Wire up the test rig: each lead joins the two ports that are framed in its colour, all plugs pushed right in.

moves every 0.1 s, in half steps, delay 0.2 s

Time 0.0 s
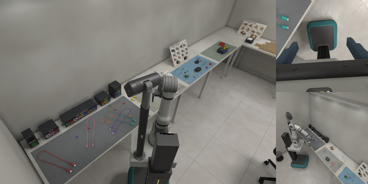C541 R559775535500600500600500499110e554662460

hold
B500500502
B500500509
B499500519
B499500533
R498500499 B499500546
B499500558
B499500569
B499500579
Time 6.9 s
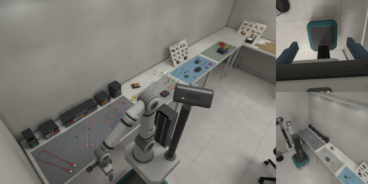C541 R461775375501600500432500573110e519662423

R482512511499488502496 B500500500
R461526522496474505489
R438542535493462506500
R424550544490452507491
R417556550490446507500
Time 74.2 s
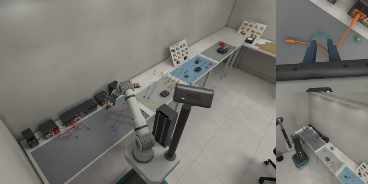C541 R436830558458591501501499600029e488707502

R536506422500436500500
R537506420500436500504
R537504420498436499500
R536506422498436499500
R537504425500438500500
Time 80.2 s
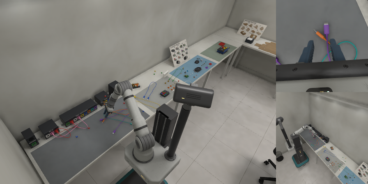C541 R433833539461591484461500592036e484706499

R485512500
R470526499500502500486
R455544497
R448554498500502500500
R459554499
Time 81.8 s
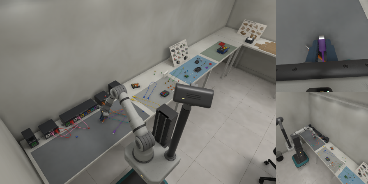C541 R422848539461591484462500593015e475720503

hold
R500500500500500500510
R500500500500500500505
hold
hold
hold
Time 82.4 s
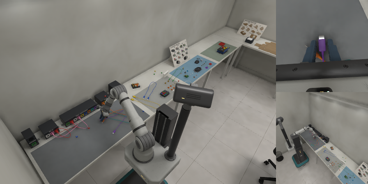C541 R422848539461591484462500593023e475720503

hold
R502498501
R507498503
R509500504500500500480
hold
hold
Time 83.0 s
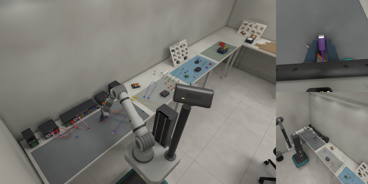C541 R423848539461591484462500593019e475719503

hold
hold
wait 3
R498474504500504500500
R492448512500506500500
R484424530500514500500
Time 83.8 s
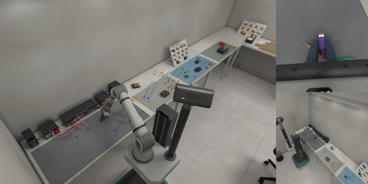C541 R423848539461591484462500593015e475720503

R475418546499524502500
R470424556498538504500
R469438558500550504500
R470460555502560505500
R476478546502566505500
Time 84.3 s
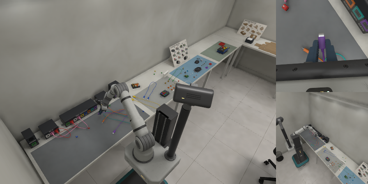C541 R418829549457590493484500599015e478710499

R482494540502568505500
R485502537502568505500
R489514534502566505500
R487524534503564503500
R487540529503554503500
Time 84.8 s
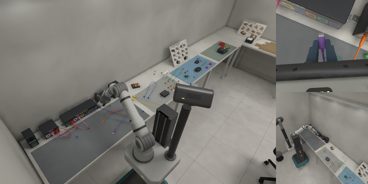C541 R412826561457588520542500591015e475709496

R486552525503538503500
R492556516502522501500
R493548510
R497530503
hold
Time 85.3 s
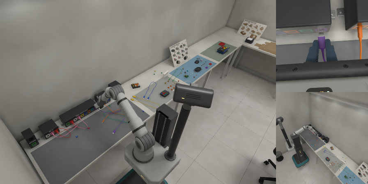C541 R410836567465587535570499571015e469717497

hold
hold
R496500500
R492500503499500502500
R491500505
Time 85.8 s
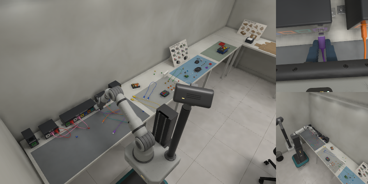C541 R409840567465587536571499571015e468720498

R493500506
R493500506
R493500506
R492502507
R491502509
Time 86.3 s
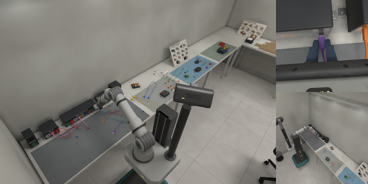C541 R407840568465587535571500571015e467721499

hold
R492502507502500501500
hold
hold
R490502511
R486502516503500503500
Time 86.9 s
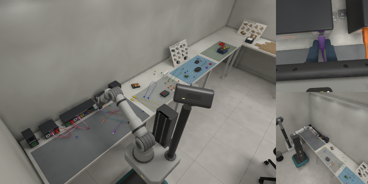C541 R407840569465587535571500571015e467722499

R483504518505500504500
R479504521
hold
hold
R489500510
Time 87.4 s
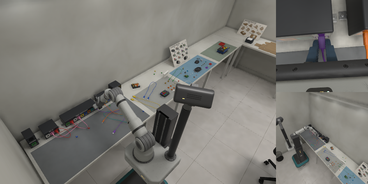C541 R406840570464586535571500571015e467723499

R495500506502500501500
R496498505
hold
hold
R497498501500500500500
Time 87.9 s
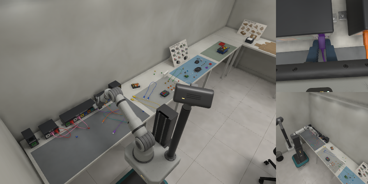C541 R406840570465587535571500571015e467723499

R500498500500500500510
R500498500500500500509
hold
hold
R501496498
R504476495
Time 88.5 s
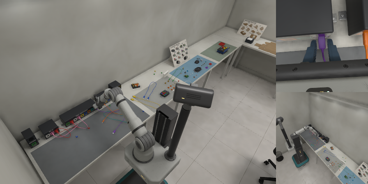C541 R406840570465587535571500571024e467723499

R508452493500504500503
R517442492500514500500
R524444496500524500500
R528446497498530499500
R532448497498538499500
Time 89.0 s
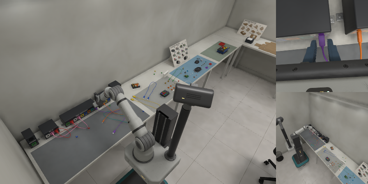C541 R409831569467587537575500566027e469713495

R536450499498544499500
R538454500498548499505
R543452502498556499500
R548448500498564499503
R552452498498568499500
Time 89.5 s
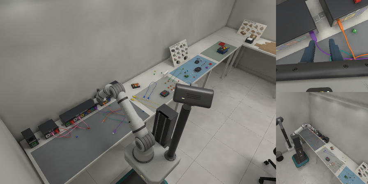C541 R417818568483587545594500535032e472703489

R557462491498568499500
R564474485497566501500
R569486479497566501503
R574496473497568501500
R577506467497568501500
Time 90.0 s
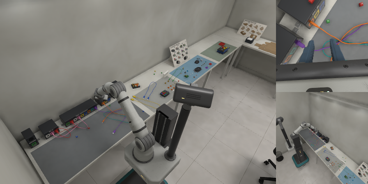C541 R430809567508588546598500482035e473699485

R582514461497568501500
R584522457497566501500
R585528454497566501500
R589532451497566501500
R591538447499568502500
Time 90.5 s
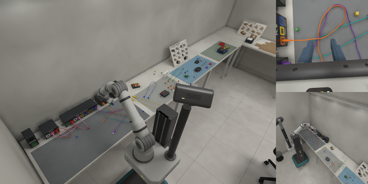C541 R453811557533589530567500426038e477696486

R591542445499568502503
R590548443499566502500
R590550443499564502500
R588550444499562502500
R584548446499558502500
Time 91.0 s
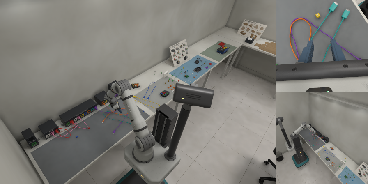C541 R474821544542590508519500402038e482697490

R567542456499546502500
R548530467500532500500
R524516482500518500500
hold
R500500500
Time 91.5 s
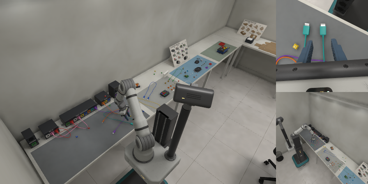C541 R493832532540591489474500404041e490699496

hold
R502500501500500500497
R508514497
R516530494
R525550494500500500495
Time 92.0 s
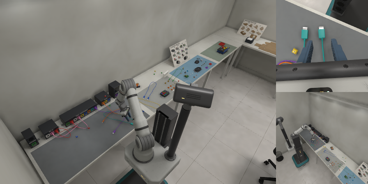C541 R495834531540591488470500404038e491700497

R529560494
R525558494
R515548496500500500500
R505532498
R501518498
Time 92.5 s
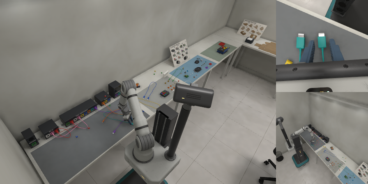C541 R501847530540591487470500405033e491708504

R500506500
hold
hold
R500502500500500500467
hold
hold
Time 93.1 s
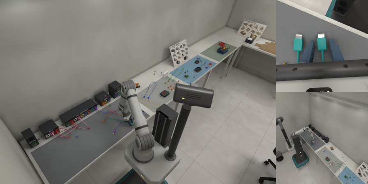C541 R501849529540591487470500405032e491710505

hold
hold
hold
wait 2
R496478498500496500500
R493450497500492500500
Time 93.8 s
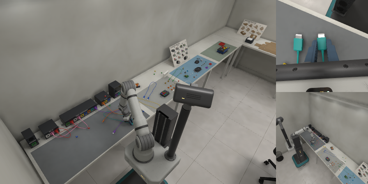C541 R501849529540591487470500405019e491710505

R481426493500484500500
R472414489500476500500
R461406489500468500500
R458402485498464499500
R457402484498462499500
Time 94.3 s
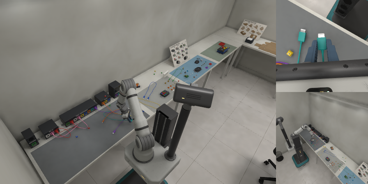C541 R495831528541591495487500401019e490695493

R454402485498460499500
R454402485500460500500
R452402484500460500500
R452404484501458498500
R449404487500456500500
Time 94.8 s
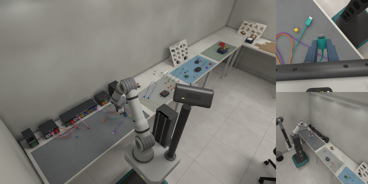C541 R485808524541591508519500402019e491682476

R442408491500452500500
R436412495500448500500
R426426503498442499500
R420442511498436499500
R416466521500434500500
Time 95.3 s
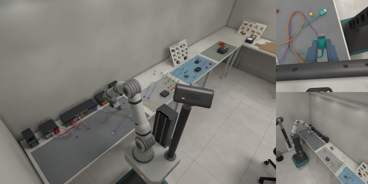C541 R470784522534591525559500419018e496671457

R414488529500434500500
R413514537500434500500
R412536543500434500500
R416552547502436501500
R420564549501440503500
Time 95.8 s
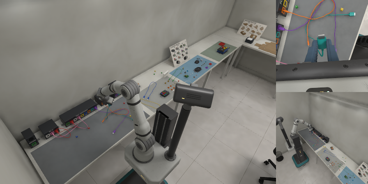C541 R448780528515591539594499466018e494671454

R426572550499444502500
R433576550499448502500
R435580549500452500500
R436580548502452501500
R436580548500452500500
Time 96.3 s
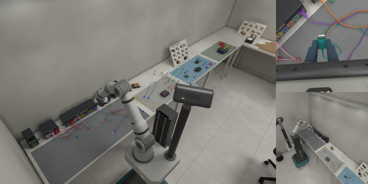C541 R428797541494591541599499516018e482680467

R438578548499452502500
R441578546499456502500
R445578543501460503500
R450576536502464501500
R459574532500470500500
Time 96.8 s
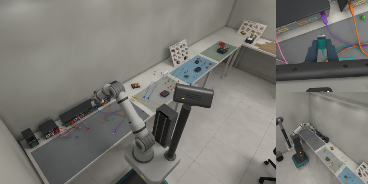C541 R410819554476591534582499557018e469701485

R470570526500480500500
R478568519499486502500
R486560511
R492548507
R497528503
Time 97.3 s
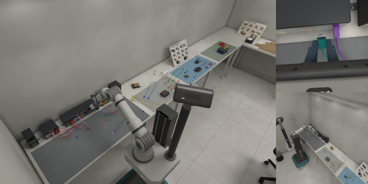C541 R403837560470591530570500571018e464718494

hold
hold
hold
R512496488
R523494478497500497500
R524496476492500490500
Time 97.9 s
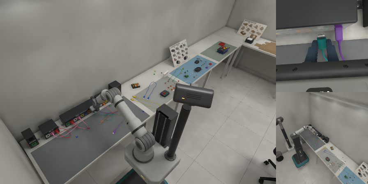C541 R402841560470591530570500571018e463721495

R519504482485500484500
R511520490485500484500
R506530496487500490500
R503532499494500495500
R500528500
